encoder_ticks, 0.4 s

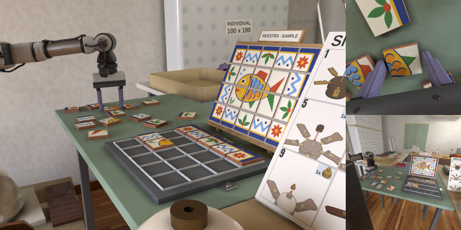R joints -68 82 87 110 -84 -95 70, 696 108 16, 0 0 -100, -93 37 0, 60. Torso joints 617. Base. Camera 181 -928 285, 59 77 -26, 79 -62 -4
1269,2986,3042,3302,1092,966,2850,60,617,0,0,2048

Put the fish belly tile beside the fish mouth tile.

1269,2986,3041,3302,1092,966,2850,46,617,0,0,2048
